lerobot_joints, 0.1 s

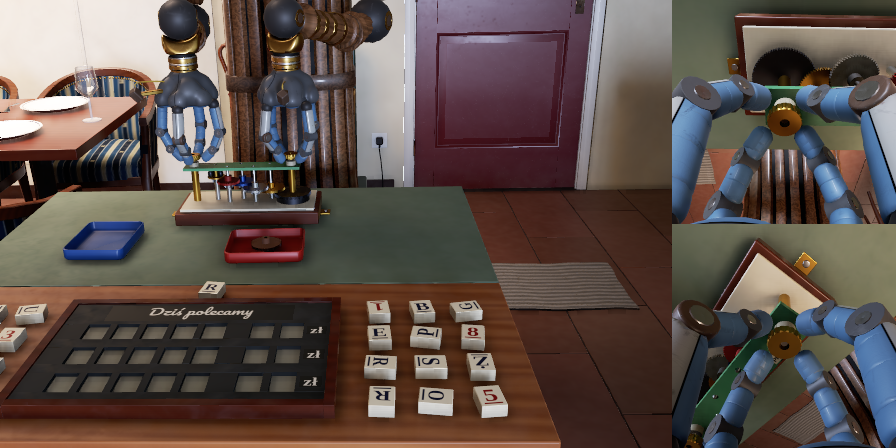R joints -12 -6 6 110 1 -104 -162, 483 -197 903, 0 0 -100, -98 19 0, 36, tips 0 -27 179, 28 0 179, 0 28 179, -28 0 179. L joints -16 2 -13 101 1 -103 161, 496 16 901, 0 0 -100, 68 -74 0, 37, tips 0 28 179, 29 0 179, 0 -29 179, -28 0 179. Torso joints 601. Base. Camera 2003 87 1337, -93 1 -37, 3 100 -3
{"right_j1.pos": -12.5, "right_j2.pos": -6.3, "right_j3.pos": 5.7, "right_j4.pos": 110.0, "right_j5.pos": 0.7, "right_j6.pos": -103.6, "right_j7.pos": -161.9, "right_grip.pos": 18, "right_thumb_x.pos": 0.0, "right_thumb_y.pos": -27.3, "right_thumb_z.pos": 178.8, "right_index_x.pos": 27.5, "right_index_y.pos": 0.3, "right_index_z.pos": 179.0, "right_middle_x.pos": -0.4, "right_middle_y.pos": 27.8, "right_middle_z.pos": 178.9, "right_ring_x.pos": -28.2, "right_ring_y.pos": 0.2, "right_ring_z.pos": 179.1, "left_j1.pos": -16.0, "left_j2.pos": 2.4, "left_j3.pos": -12.9, "left_j4.pos": 100.5, "left_j5.pos": 0.7, "left_j6.pos": -102.9, "left_j7.pos": 161.5, "left_grip.pos": 19, "left_thumb_x.pos": 0.0, "left_thumb_y.pos": 28.0, "left_thumb_z.pos": 178.8, "left_index_x.pos": 28.8, "left_index_y.pos": 0.2, "left_index_z.pos": 178.7, "left_middle_x.pos": 0.1, "left_middle_y.pos": -28.9, "left_middle_z.pos": 179.1, "left_ring_x.pos": -28.0, "left_ring_y.pos": 0.0, "left_ring_z.pos": 179.5, "t1.pos": 600.9, "forward.pos": 0.0, "left.pos": 0.0, "turn_left.pos": 0.0}

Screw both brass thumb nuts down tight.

{"right_j1.pos": -12.4, "right_j2.pos": -6.3, "right_j3.pos": 5.7, "right_j4.pos": 109.9, "right_j5.pos": 0.8, "right_j6.pos": -103.5, "right_j7.pos": -160.9, "right_grip.pos": 14, "right_thumb_x.pos": 0.0, "right_thumb_y.pos": -22.3, "right_thumb_z.pos": 178.8, "right_index_x.pos": 22.5, "right_index_y.pos": 0.3, "right_index_z.pos": 179.0, "right_middle_x.pos": -0.4, "right_middle_y.pos": 22.8, "right_middle_z.pos": 178.9, "right_ring_x.pos": -22.2, "right_ring_y.pos": 0.2, "right_ring_z.pos": 179.1, "left_j1.pos": -16.0, "left_j2.pos": 2.1, "left_j3.pos": -12.9, "left_j4.pos": 100.8, "left_j5.pos": 0.5, "left_j6.pos": -102.4, "left_j7.pos": 160.8, "left_grip.pos": 15, "left_thumb_x.pos": 0.0, "left_thumb_y.pos": 23.0, "left_thumb_z.pos": 178.8, "left_index_x.pos": 23.8, "left_index_y.pos": 0.2, "left_index_z.pos": 178.7, "left_middle_x.pos": 0.1, "left_middle_y.pos": -23.9, "left_middle_z.pos": 179.1, "left_ring_x.pos": -22.0, "left_ring_y.pos": 0.0, "left_ring_z.pos": 178.5, "t1.pos": 600.9, "forward.pos": 0.1, "left.pos": 0.1, "turn_left.pos": 0.0}
